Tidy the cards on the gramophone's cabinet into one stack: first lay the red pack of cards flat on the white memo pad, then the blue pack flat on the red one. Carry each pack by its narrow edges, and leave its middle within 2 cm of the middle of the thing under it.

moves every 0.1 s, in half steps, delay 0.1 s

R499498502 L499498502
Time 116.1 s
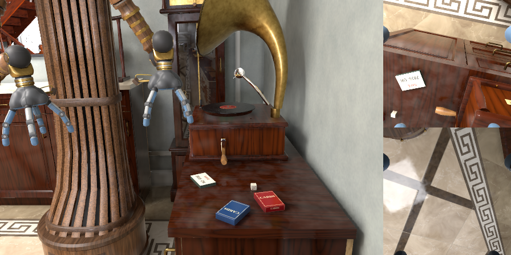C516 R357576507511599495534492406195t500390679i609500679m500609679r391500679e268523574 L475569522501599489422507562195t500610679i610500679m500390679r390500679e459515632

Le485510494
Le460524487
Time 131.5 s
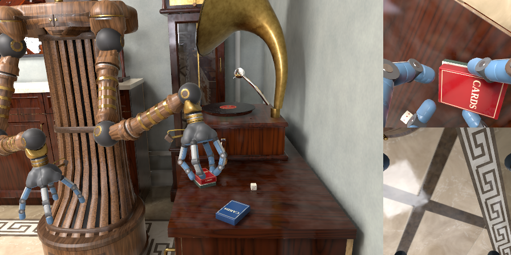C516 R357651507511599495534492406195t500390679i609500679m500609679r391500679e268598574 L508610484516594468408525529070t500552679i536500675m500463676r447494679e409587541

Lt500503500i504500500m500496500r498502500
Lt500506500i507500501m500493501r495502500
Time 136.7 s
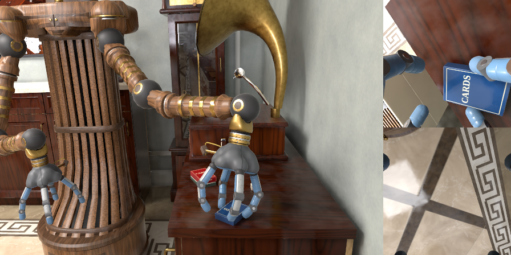C516 R357651507511599495534492406195t500390679i609500679m500609679r391500679e268598574 L520612428478593472486525596084t500553680i551500679m500449679r445498680e458544518

L498500503t500499499i492500500m500508500r502503499
L498500503t500492499i499500498m500502498r509502498
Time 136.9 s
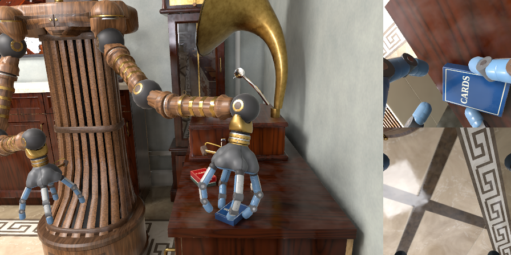C516 R357651507511599495534492406195t500390679i609500679m500609679r391500679e268598574 L520612428478593472486525596079t500555679i544500679m500456679r443498679e458544518

L498500503t500489498i497500497m500503497r514501497
Lt500488497i494500496m500506496r516502496
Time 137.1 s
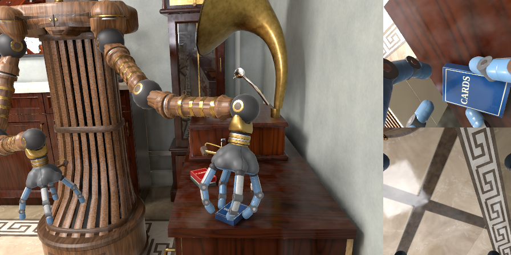C516 R357651507511599495534492406195t500390679i609500679m500609679r391500679e268598574 L520612428478593472486525596074t500552679i542500678m500458678r445498679e458544518

Lt500490498i494500498
Lr514507497
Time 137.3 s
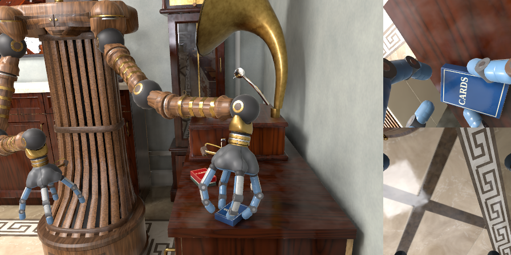C516 R357651507511599495534492406195t500390679i609500679m500609679r391500679e268598574 L520613428478593472486525596070t500550678i540500676m500460676r447495679e458544518

Li499500500m500501500r513509497
hold
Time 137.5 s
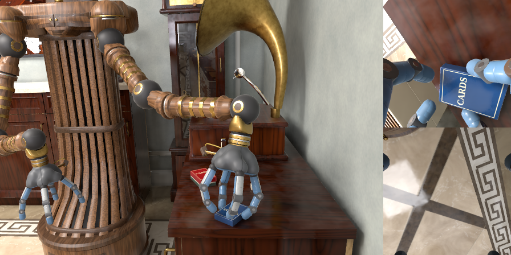C516 R357651507511599495534492406195t500390679i609500679m500609679r391500679e268598574 L520613428478593472486525596066t500549679i537500675m500464675r448494678e458544518

hold
hold
Lr512510497
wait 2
L498478503
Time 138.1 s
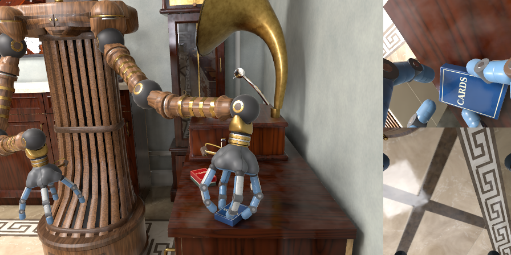C516 R357651507511599495534492406195t500390679i609500679m500609679r391500679e268598574 L520612428478593472486525596067t500550679i537500675m500463675r448494678e458544518

L495458507500498500500e491492489
L495442518500490500500t500491497r512511497e469508488
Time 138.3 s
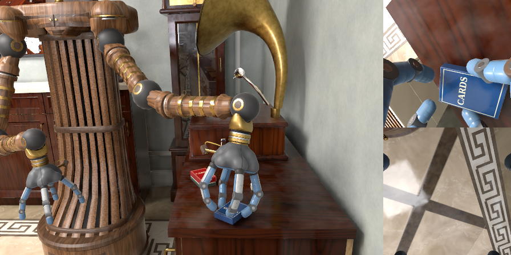C516 R357651507511599495534492406195t500390679i609500679m500609679r391500679e268598574 L519609428478593472485525596067t500550679i537500675m500463675r448494678e456544517

L489436534500482500500
L485446548501474498500
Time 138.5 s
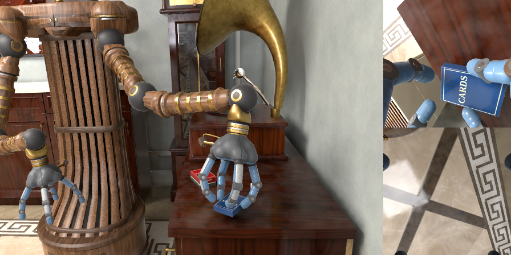C516 R357651507511599495534492406195t500390679i609500679m500609679r391500679e268599574 L519602432480593470479526594065t500548678i537500675m500463675r449497679e450548516

L484460557503470500500t500491498i498500500m500502500r514503497
L486472561502468501500
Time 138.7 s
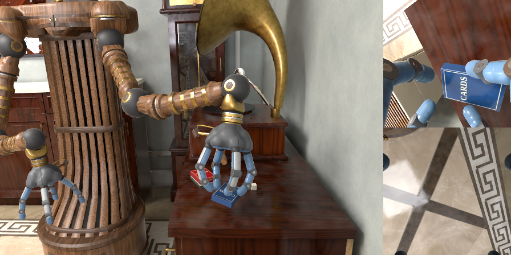C516 R357651507511599495534492406195t500390679i609500679m500609679r391500679e268599574 L517598438484594468468526591064t500547678i536500675m500464675r448497679e444554517

L486478561502466501500
L484484560504466501500
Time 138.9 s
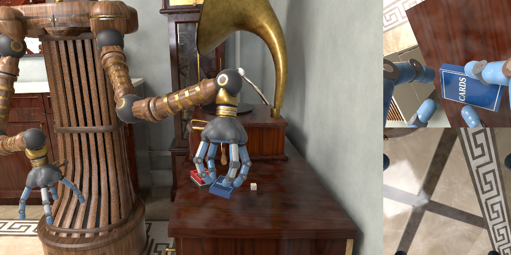C516 R357651507511599495534492406195t500390679i609500679m500609679r391500679e268599574 L516595444489593466456526586061t500545678i535500675m500465675r450493679e438559519

L483486559504468501500t500494498r513508496
L484488560502468501500
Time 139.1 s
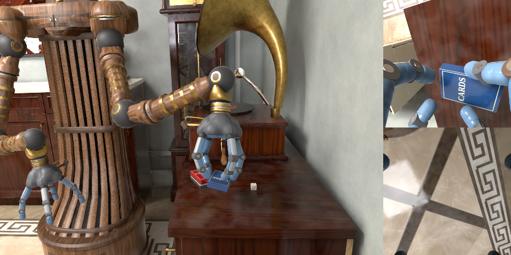C516 R357651507511599495534492406195t500390679i609500679m500609679r391500679e268599574 L515594450493594466446525580061t500545678i535500675m500465675r450493679e433564521

L484490560502466501500
L484490560502466501500
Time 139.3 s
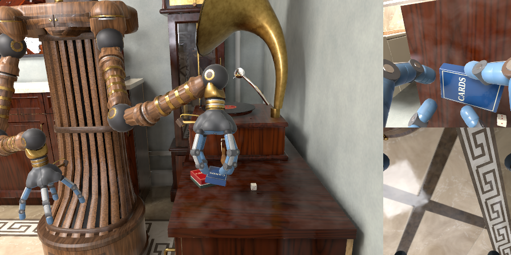C516 R357651507511599495534492406195t500390679i609500679m500609679r391500679e268599574 L513593457497594465436525573061t500546678i535500675m500465675r450493679e429568523

L484492560502466501500e462526515
L486496561500466500500e461526517
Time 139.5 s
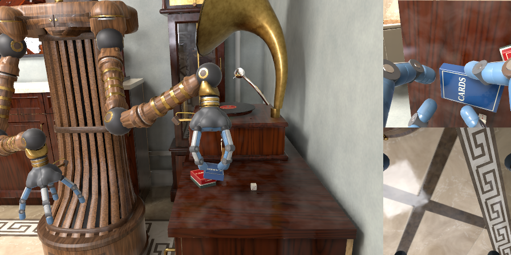C516 R357651507511599495534492406195t500390679i609500679m500609679r391500679e268598574 L512592463501594465427525564061t500546678i535500675m500465675r450493679e425571525

L484496560500468500500
L484498560500466500500r513509496
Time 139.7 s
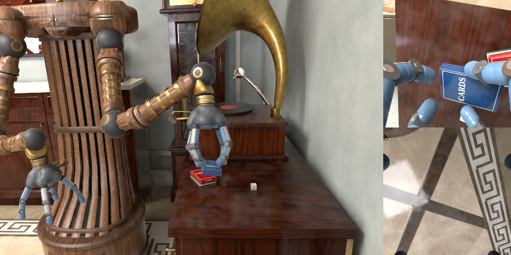C516 R357651507511599495534492406195t500390679i609500679m500609679r391500679e268598574 L511592468505593465421525556061t500546678i535500675m500465675r450493679e422573526

L486500558500466500500
L487502552500470500500
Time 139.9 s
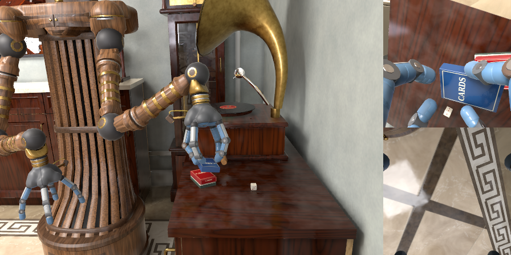C516 R357651507511599495534492406195t500390679i609500679m500609679r391500679e268598574 L509592476511593465413526543061t500546678i535500675m500465675r450493679e416578530

L488504545500474500500
L491504537502480501500
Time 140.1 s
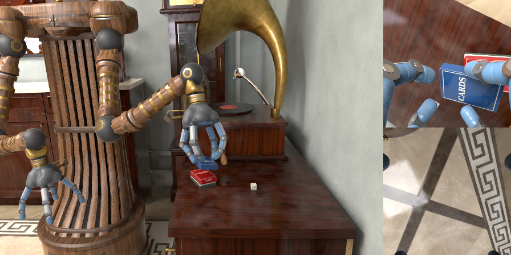C516 R357651507511599495534492406195t500390679i609500679m500609679r391500679e268598574 L508593480514593466410526536061t500546678i535500675m500465675r450494679e415579532

L493504527502486501500
L496502517
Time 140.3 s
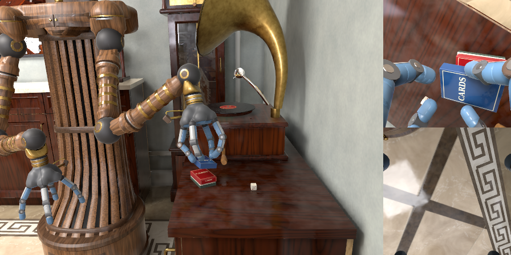C516 R357651507511599495534492406195t500390679i609500679m500609679r391500679e269598574 L508594483515593467408526530061t500546678i535500675m500465675r450494679e413582534

L497498505500498500500r513510496
hold
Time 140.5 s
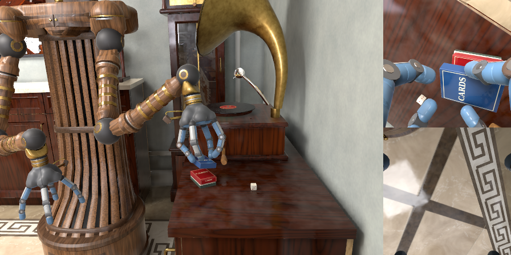C516 R357651507511599495534492406195t500390679i609500679m500609679r391500679e269598574 L507594484516593468408526528061t500546678i535500675m500465675r450494679e412582535

hold
hold
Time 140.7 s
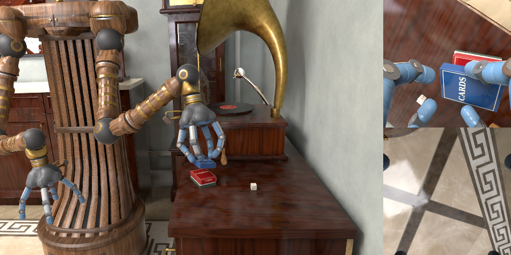C516 R357651507511599495534492406195t500390679i609500679m500609679r391500679e268598574 L507594484516593468407526528061t500546678i535500675m500465675r450494679e412582535

hold
L499498502
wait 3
L496498502502500497500
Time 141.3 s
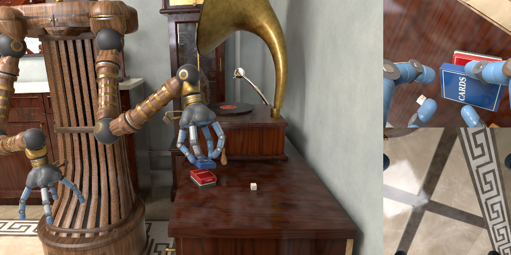C516 R357651507511599495534492406195t500390679i609500679m500609679r391500679e268598574 L507594484516593468407526528061t500546678i535500675m500465675r450494679e412582535

L496498502503500495500
L494496501504502491500
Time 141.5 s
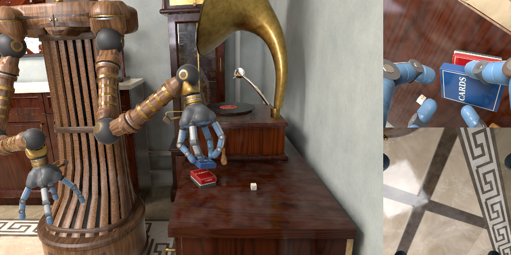C516 R357651507511599495534492406195t500390679i609500679m500609679r391500679e268598574 L507594484517593468408526528061t500546678i535500675m500465675r450494679e412583535

L493498500506502485500
L493508500508502481500
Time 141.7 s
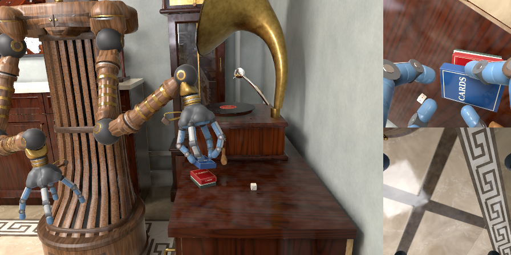C516 R357651507511599495534492406195t500390679i609500679m500609679r391500679e268598574 L507594484521593470409530529061t500546678i535500675m500465675r450494679e410585538

L491520499508502481500
L494530501505502489500t500494499r514510496
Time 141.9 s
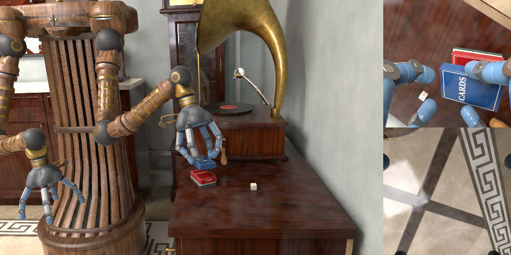C516 R357651507511599495534492406195t500390679i609500679m500609679r391500679e268598574 L507595484526593472411534531061t500546678i535500675m500465675r450494679e409586539

L497536500
L500530503
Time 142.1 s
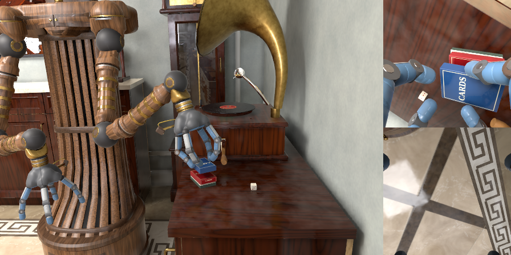C516 R357651507511599495534492406195t500390679i609500679m500609679r391500679e269598574 L506600484530592475413537532062t500547679i535500675m500465675r450495679e407590545

L499518502t500494499r510504497
L496508502t500498499r503502499
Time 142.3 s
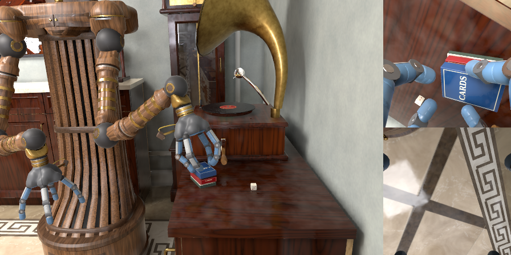C516 R357651507511599495534492406195t500390679i609500679m500609679r391500679e269598574 L507603484530592474413537532063t500547679i535500675m500465675r450495679e407590546

L497504500t500501500i501500500m500499500r499500500
L500500500t500503500i502500500m500498500r499501500
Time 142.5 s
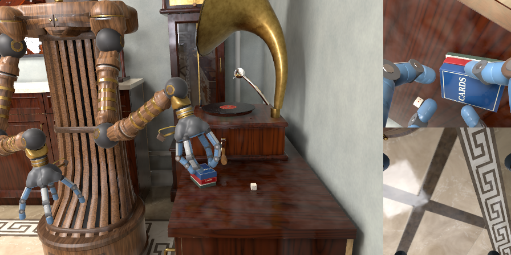C516 R357651507511599495534492406195t500390679i609500679m500609679r391500679e269598574 L506604484530592474413537532061t500546678i535500675m500465675r449493679e407591546

Lt500504500i503500500m500497500r498501500
L499492502t500504500i503500500m500497500r497501500
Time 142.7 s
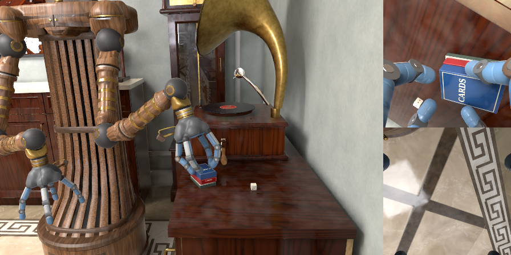C516 R357651507511599495534492406195t500390679i609500679m500609679r391500679e269598574 L506604484530592474413537532063t500547679i535500675m500465675r449494679e407591546

L498490503t500506500i509500501m500491501r494502500
Lt500510501i518500503m500482503r490503500
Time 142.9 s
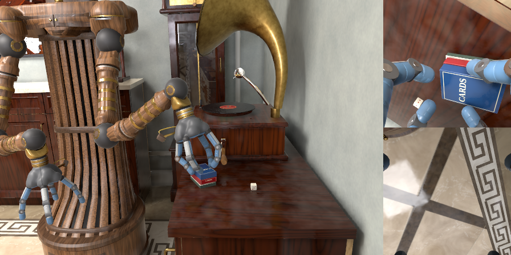C516 R357651507511599495534492406195t500390679i609500679m500609679r391500679e269598574 L506603484530592474413537532069t500551678i538500675m500462675r447494679e407590546

L499496502t500514500i524500503m500476503r486504500
Lt500510500i520500502m500480502r490504500
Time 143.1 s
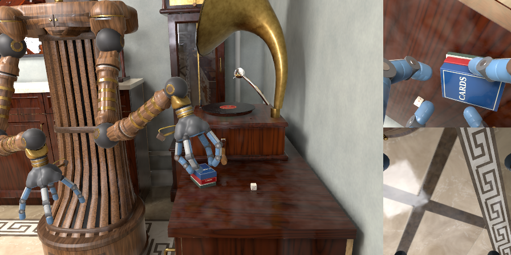C516 R357651507511599495534492406195t500390679i609500679m500609679r391500679e269598574 L506603484530592474413537532085t500557679i548500677m500452677r442496679e407590546

Lr496503500
hold
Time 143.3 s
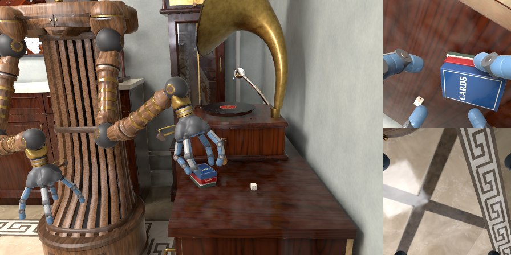C516 R357651507511599495534492406195t500390679i609500679m500609679r391500679e269598574 L506603484530592474413537532102t500563679i559500678m500441678r435498679e407590546

L499494502t500502500i504500500m500496500r499501499
L498480503t500504500i505500500m500495500r497500499e495490487
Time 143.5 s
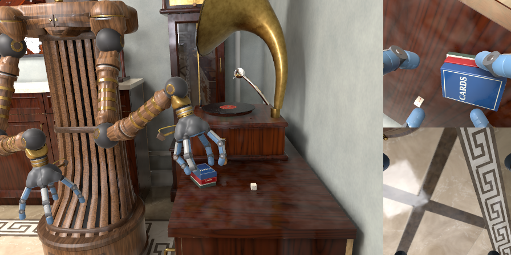C516 R357651507511599495534492406195t500390679i609500679m500609679r391500679e269598574 L506603484530592474413537532108t500564679i563500678m500437678r435500679e407590546

L494460505t500503500r497500500
L485438514
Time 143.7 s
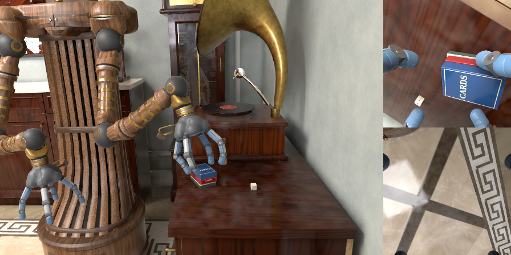C516 R357651507511599495534492406195t500390679i609500679m500609679r391500679e269598574 L506601484530592474413537532111t500566679i565500678m500435678r434500679e407590545

L478424528
L462426547503500502500
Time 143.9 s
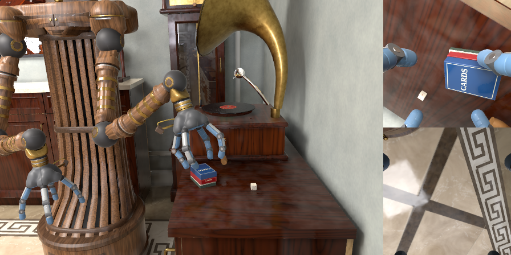C516 R357651507511599495534492406195t500390679i609500679m500609679r391500679e269598574 L505595485530592474413537532115t500567679i567500678m500433678r432500679e407588542

L451434559e476486478
L450448560503498502500e442468457
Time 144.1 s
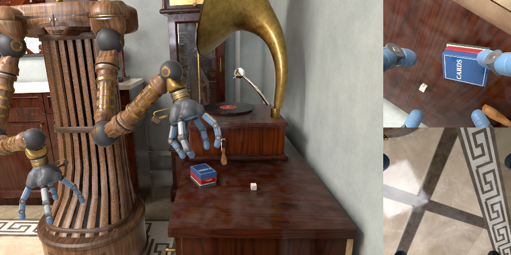C516 R357651507511599495534492406195t500390679i609500679m500609679r391500679e269598574 L500585491529592475413537533115t500567679i568500678m500432678r432500679e405586540

L453462553505498503500e426454445
L460476543e439456454
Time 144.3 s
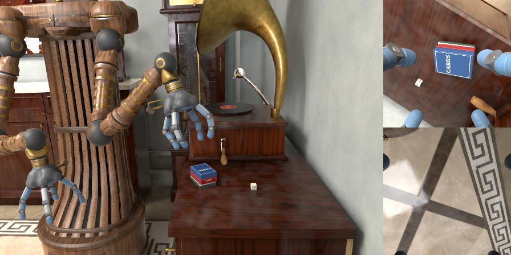C516 R357651507511599495534492406195t500390679i609500679m500609679r391500679e269598574 L495580498529592475413536532115t500567679i568500678m500432678r432500679e397582534

L472486532505500503500e459470471
L486494520e480482483
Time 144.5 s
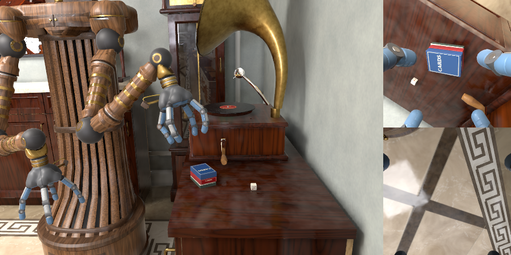C516 R357651507511599495534492406195t500390679i609500679m500609679r391500679e269598574 L491578501528593476412535533115t500567679i568500678m500432678r432500679e392579531

hold
hold
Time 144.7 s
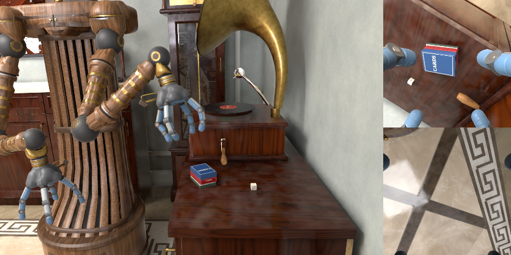C516 R357651507511599495534492406195t500390679i609500679m500609679r391500679e269598574 L490578503527593476412534533115t500567679i568500678m500432678r432500679e391578531

hold
hold
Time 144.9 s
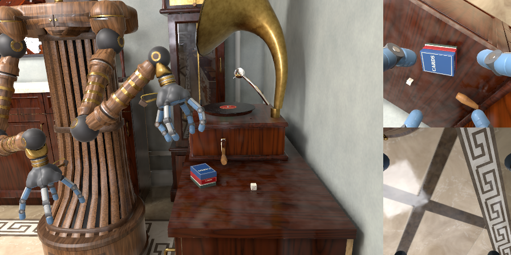C516 R357651507511599495534492406195t500390679i609500679m500609679r391500679e269598574 L490578503527593477412534533115t500567679i568500678m500432678r432500679e391578531

hold
hold
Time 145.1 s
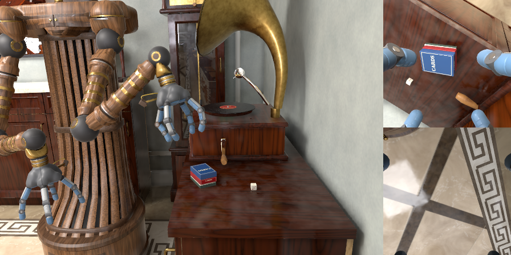C516 R357651507511599495534492406195t500390679i609500679m500609679r391500679e269598574 L490578503527593477412534533115t500567679i568500678m500432678r432500679e391578530

hold
hold
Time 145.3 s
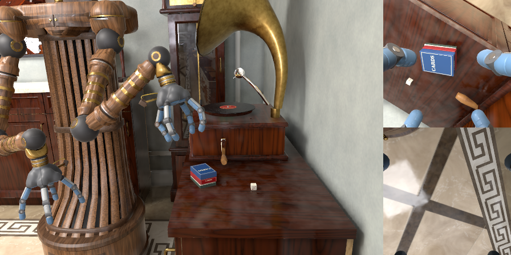C516 R357651507511599495534492406195t500390679i609500679m500609679r391500679e269598574 L490578503527593477412534533115t500567679i568500678m500432678r432500679e391577530

hold
hold
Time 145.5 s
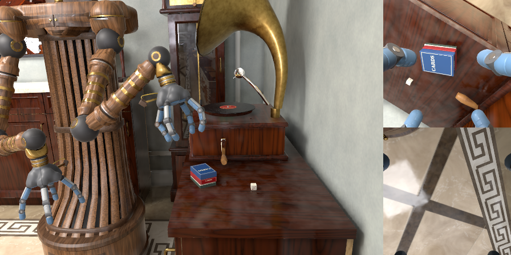C516 R357651507511599495534492406195t500390679i609500679m500609679r391500679e269598574 L490578503527593477412534533115t500567679i568500678m500432678r432500679e391577530

hold
hold
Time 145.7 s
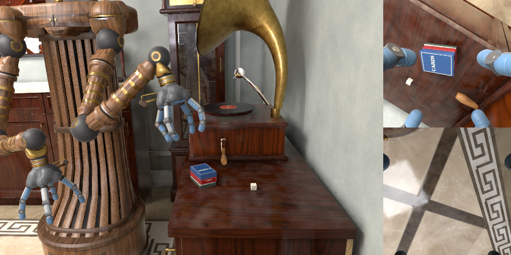C516 R357651507511599495534492406195t500390679i609500679m500609679r391500679e269598574 L490578503527593477412534533115t500567679i568500678m500432678r432500679e391577530

done
